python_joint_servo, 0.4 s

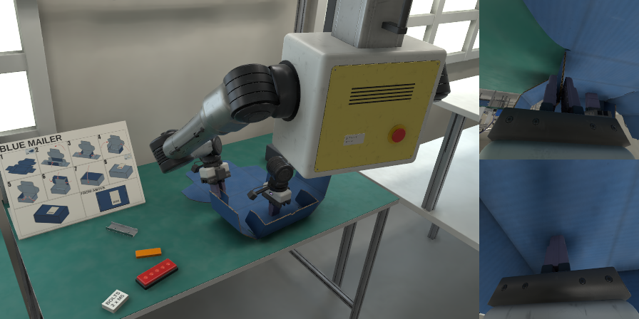R joints 56 14 -117 85 53 -57 -17, 359 -36 815, 0 0 -100, 96 30 0, 0. L joints 43 22 -72 65 72 -84 55, 456 140 859, -40 -13 -91, 30 -95 0, 12. Torso joints 543. Base. Camera -767 589 1733, 80 -34 -49, -35 -93 7
right.servo_j([0.969, 0.249, -2.040, 1.490, 0.924, -0.998, -0.288])
right.gripper.move(0.000)
left.servo_j([0.742, 0.387, -1.252, 1.135, 1.262, -1.466, 0.962])
left.gripper.move(0.012)
torso.move(0.543)
base.move(0.000, 0.000, 0.000)

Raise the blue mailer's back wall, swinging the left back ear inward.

right.servo_j([0.963, 0.246, -2.042, 1.479, 0.921, -0.990, -0.290])
left.servo_j([0.742, 0.392, -1.251, 1.144, 1.262, -1.469, 0.965])
left.gripper.move(0.005)
